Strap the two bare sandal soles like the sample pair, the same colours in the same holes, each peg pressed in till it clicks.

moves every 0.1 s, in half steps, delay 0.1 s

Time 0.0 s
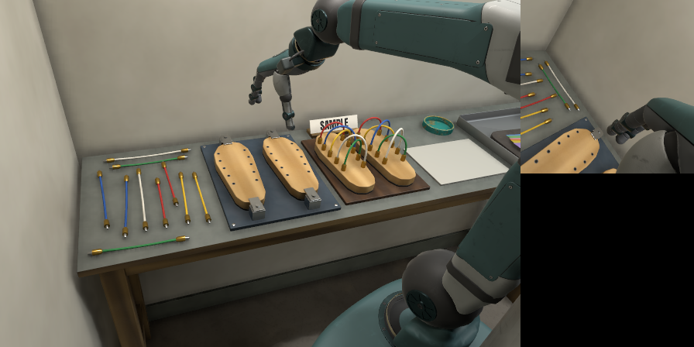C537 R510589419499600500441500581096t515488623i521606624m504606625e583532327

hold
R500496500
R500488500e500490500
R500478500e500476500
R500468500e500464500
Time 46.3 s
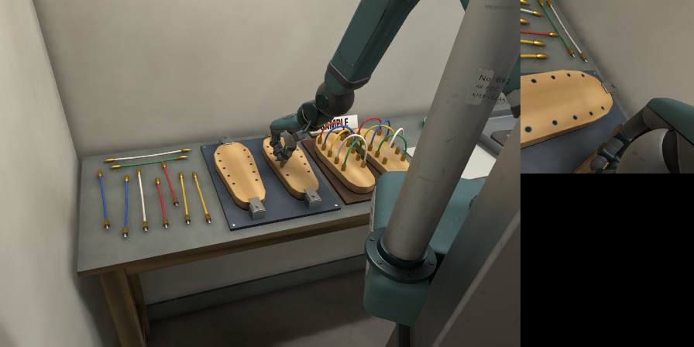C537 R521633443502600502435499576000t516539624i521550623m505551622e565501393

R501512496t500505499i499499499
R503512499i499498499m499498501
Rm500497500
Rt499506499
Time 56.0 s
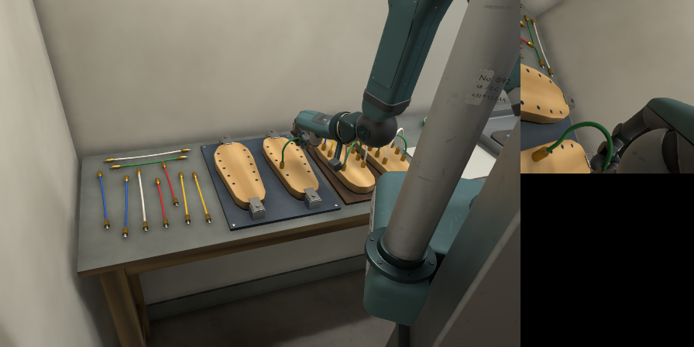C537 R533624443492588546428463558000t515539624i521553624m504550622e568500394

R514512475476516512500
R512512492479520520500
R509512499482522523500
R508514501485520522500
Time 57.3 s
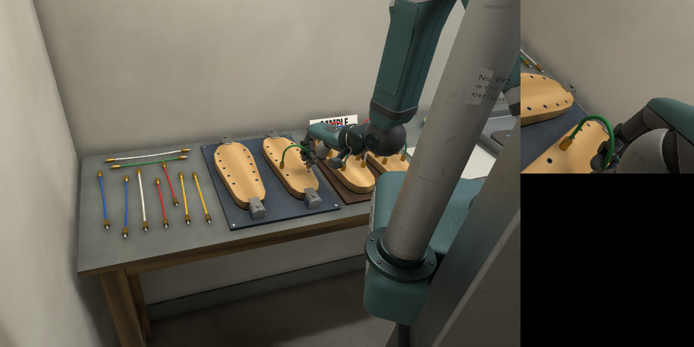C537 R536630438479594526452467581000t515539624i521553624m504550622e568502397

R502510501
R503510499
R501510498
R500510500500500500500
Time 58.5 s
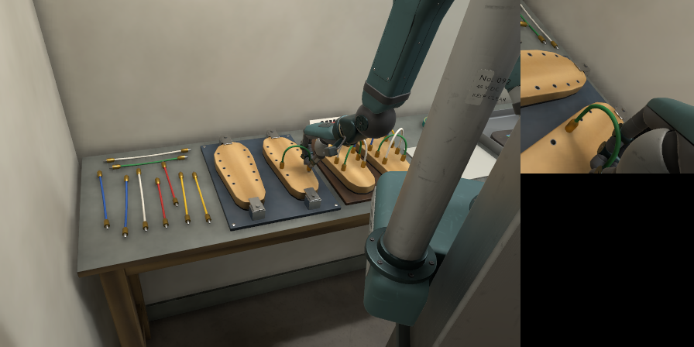C537 R538633440494599510447488584000t516541624i521552624m505551622e571500395

R499502504486494486500
hold
Rt499505498i499495498
Rt499503499i499494498
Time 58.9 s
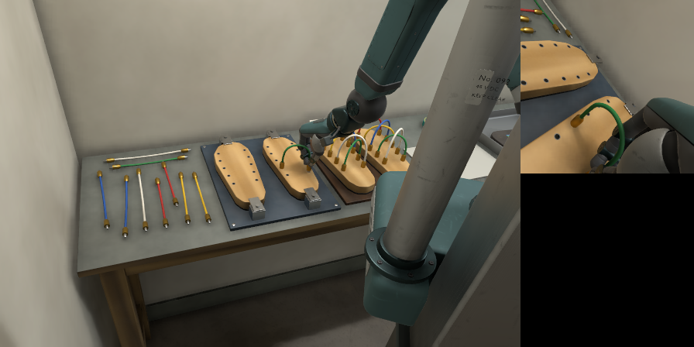C537 R538633440502600502443499582000t516543623i521553624m504550622e572498393

Rt499502499
R503504499t498501500
R503508497t498500500
R503510497t498500500
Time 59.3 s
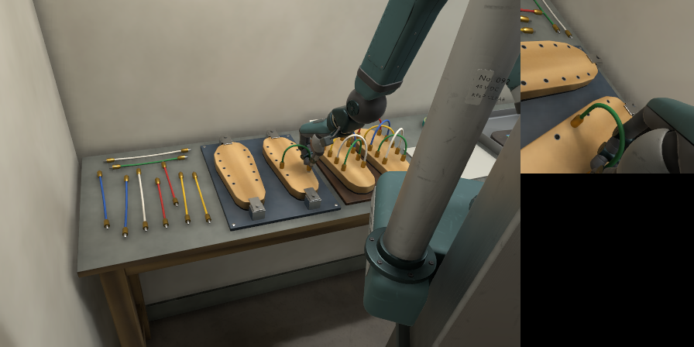C537 R538634440502600502444499583000t515542624i521552624m504550622e572498393

R503512497
R505512498
hold
Rm500501501
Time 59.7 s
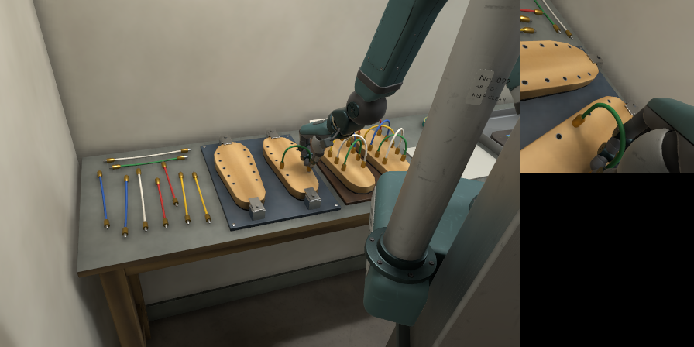C537 R538634440501600503443498582000t515541624i521551624m504549621e571498393

Rt500501500m500502501
Rt500502499m500503501
R505508498m500504501
R503508497t500503499i500497499m500504502
R504512495
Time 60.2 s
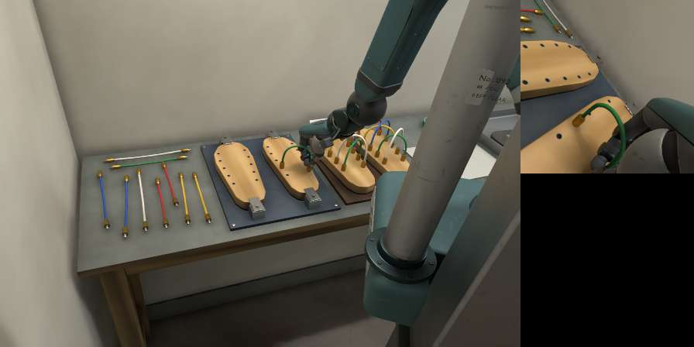C537 R538634440501600503443499582000t515541624i521552624m504550621e571498393

R506518496
R505520498
R505520498t500499500m500499500
Ri500497499m500500501
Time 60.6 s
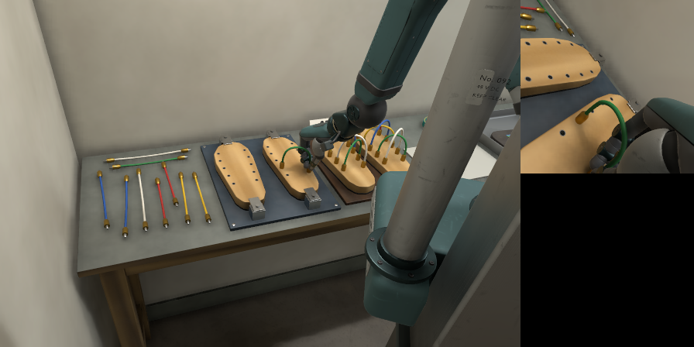C537 R538636439501600503443499582000t515542623i522552625m504550621e571499394

Rt500499501m500501501
R503516497t500501501
R503514497t500503500i499498499m500503502
Rt500500499i499503501m500504506
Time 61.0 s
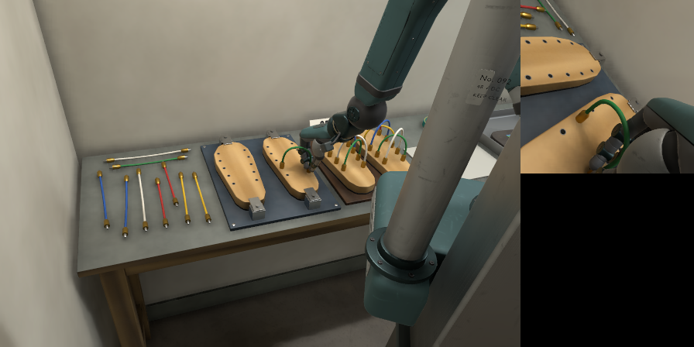C537 R538636439501600503443498582000t515539625i522552624m504548620e570500395

R500506500t500500499
R499500502
R499498504m500501503
R497494503m500500502
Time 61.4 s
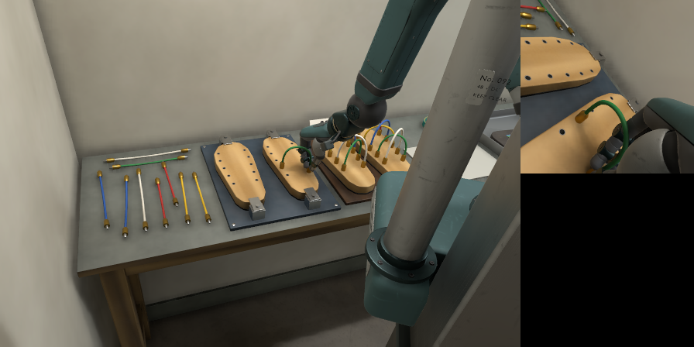C537 R538635439502600502443499582000t515539624i521554625m504547623e571499394

R497492501m500504502
R500492500t500504499i500497499m500502501
R500494500
R500496500
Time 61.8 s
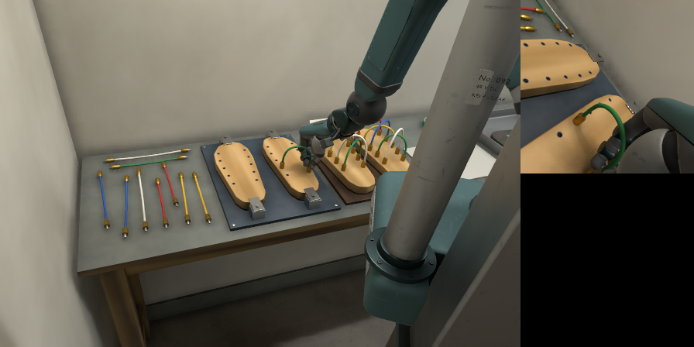C537 R538634440502600502443500582000t515539624i521554625m504549625e571498393

hold
hold
R499498504t500502500i499500500m500501500
R498496506t500496500i500505500m500507500
R508486512500502500500t500491500i500510500m500513500
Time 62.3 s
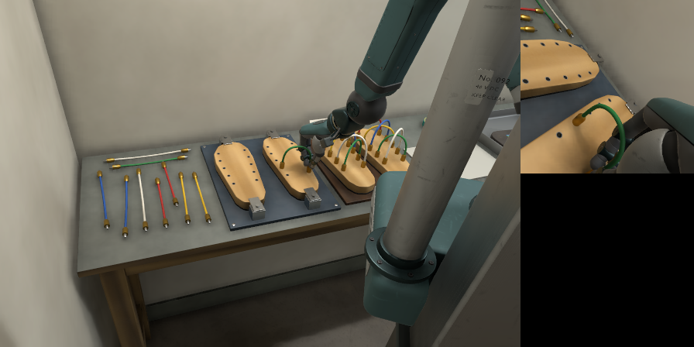C537 R538634440502600502443500582000t515540624i521553625m504550625e571498393

R520472516500506500500t500489500i500511500m500515500
R526452516500508500500t500491500i500508501
R522438515500506500500t500495500
R517434513500504500500t500499500
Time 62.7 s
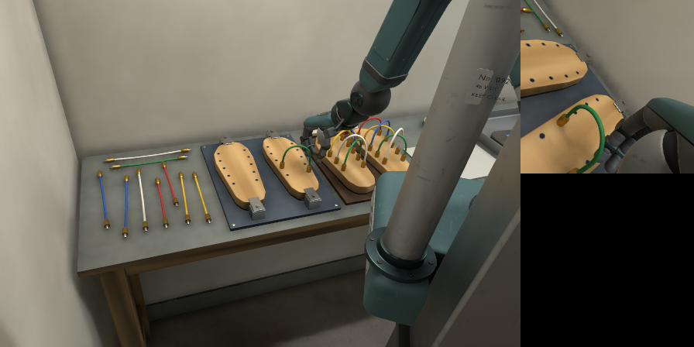C537 R541628443502600502446499584020t515530624i521564625m504564625e575495390

R512444509
R507466505498502499500
hold
hold
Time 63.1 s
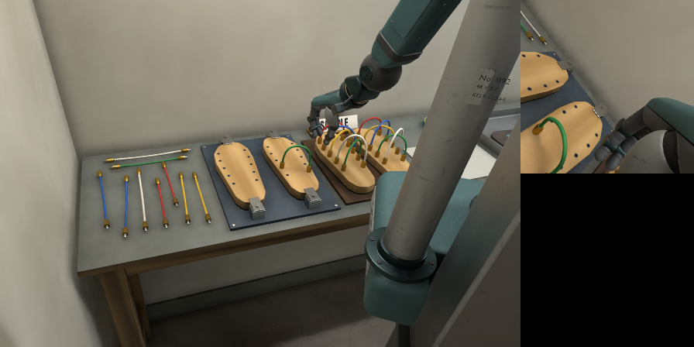C537 R543617444502600502448500586022t515528624i521565626m504566625e581489382

R500500500
hold
Rt500496501i500506501m500496498
Rt499483502i498519502m500484486
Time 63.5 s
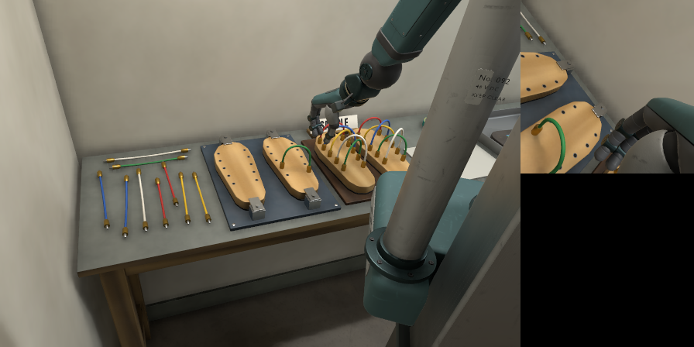C537 R543617444503600501449500586022t515528624i521565626m504566625e582488382

Rt500470501i496532500m501479469
Rt500465498i494533497m502482460
Rt501474497i496522496m502492468
Rm501499480
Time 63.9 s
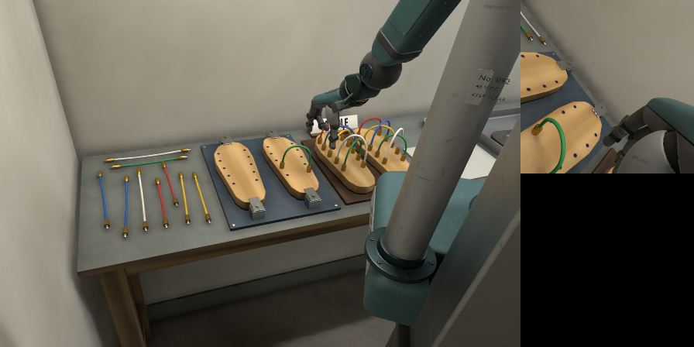C537 R543617444503600501449500586053t515502626i518596627m505544595e582488382

hold
Rm500501496
R494502500500498500500t500509501i500495501
R460508499503488499500t500516500i500489501m500500499
